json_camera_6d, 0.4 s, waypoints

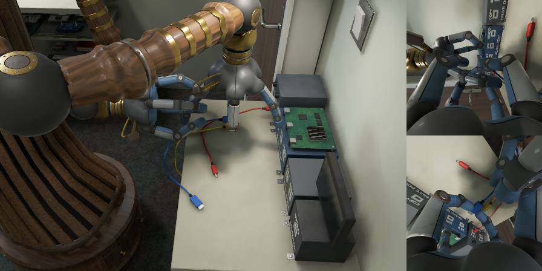R 70 -35 874, 0 72 69, 5 -69 72, 11, tips 0 -15 161, 116 0 177, 0 15 161, -116 0 177. L -9 -66 851, 100 5 0, -5 100 1, 43, tips 0 31 179, 31 0 179, 0 -31 179, -31 0 179. Camera 679, 0 -72 -69
{"right": {"position": [0.070, -0.035, 0.874], "rotation": [-0.999, -0.035, 0.033, 0.048, -0.692, 0.720], "gripper": 0.011, "thumb": [0.000, -0.015, 0.161], "index": [0.116, 0.000, 0.177], "middle": [0.000, 0.015, 0.161], "ring": [-0.116, 0.000, 0.177]}, "left": {"position": [-0.009, -0.066, 0.851], "rotation": [0.001, 0.008, -1.000, -0.050, 0.999, 0.008], "gripper": 0.043, "thumb": [0.000, 0.031, 0.179], "index": [0.031, 0.000, 0.179], "middle": [0.000, -0.031, 0.179], "ring": [-0.031, 0.000, 0.179]}}

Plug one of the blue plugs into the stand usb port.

{"right": {"position": [0.070, -0.035, 0.874], "rotation": [-0.999, -0.035, 0.033, 0.048, -0.692, 0.720], "gripper": 0.000, "thumb": [-0.001, -0.004, 0.153], "index": [0.116, 0.000, 0.177], "middle": [0.003, -0.001, 0.149], "ring": [-0.117, 0.000, 0.177]}, "left": {"position": [0.028, -0.047, 0.868], "rotation": [-0.002, 0.008, -1.000, -0.053, 0.999, 0.008], "gripper": 0.031, "thumb": [0.000, 0.023, 0.179], "index": [0.024, 0.000, 0.179], "middle": [0.000, -0.025, 0.179], "ring": [-0.024, 0.000, 0.179]}}
